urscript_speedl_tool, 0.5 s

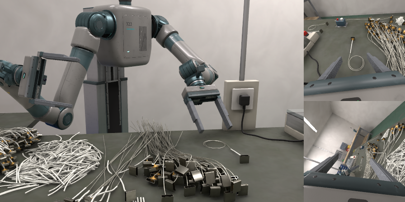R -243 128 832, 94 7 -32, -16 95 -26, 128. L 215 299 923, 26 68 -69, -94 1 -35, 100. Camera 362, 0 22 98, 100 1 0

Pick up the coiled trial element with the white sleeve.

speedl(in_tool([0.000, 0.000, 0.000, 0.00, 0.00, 0.00]), a=5) # right
rq_move(0) # right
speedl(in_tool([-0.033, 0.005, 0.041, 0.01, -0.01, -0.03]), a=5) # left
rq_move(56) # left
